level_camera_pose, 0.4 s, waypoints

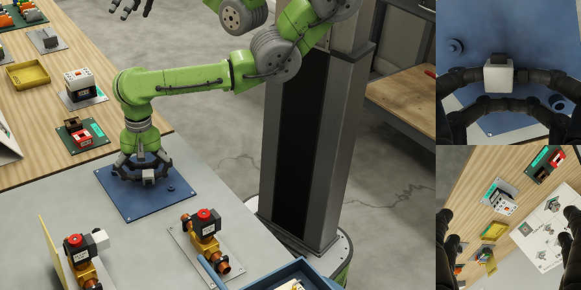R -243 559 1332, -47 86 -19, -25 -34 -91, 126, tips 18 -74 147, 18 74 147, -18 74 147, -18 -74 147. L -180 810 927, 0 100 0, -99 0 -13, 39, tips 18 26 131, 18 -28 131, -18 -6 126, -18 6 125. Base. Camera 830, 0 61 79, 100 0 0
R439640583453586481475466409126t500500500i500500500m500500500r500500500 L455702482500600500401500487039t500500500i500500500m500500500r500500500 B500500500

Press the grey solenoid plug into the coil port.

L472697471499600500402499520024t500472483i500541470m500524479r500476480
